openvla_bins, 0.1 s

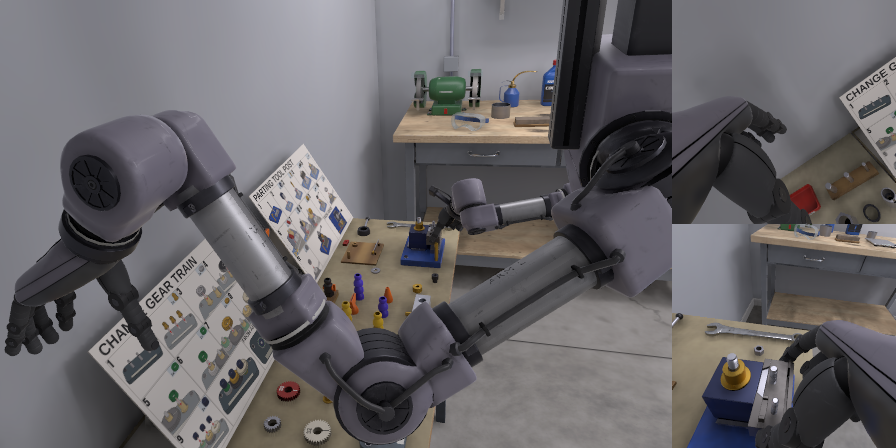R 288 23 1425, -37 73 57, 46 -39 80, 47, tips 15 6 124, 24 90 126, 5 45 63, -12 43 56, -28 40 51. L -250 116 532, 8 89 45, 96 5 -28, 96, tips 15 12 123, 26 -105 124, 5 -106 125, -16 -106 122, -40 -102 103. Base. Camera 759, -8 -89 -45

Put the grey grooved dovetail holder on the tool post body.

128 130 128 128 128 128 84 128 128 128 128 128 128 128 128 128 128 128 128 128 128 128 128 128 128 128 128 128 255 128 128 128 128 128 128 128 128 128 128 128 128 128 128 128 128 128 128
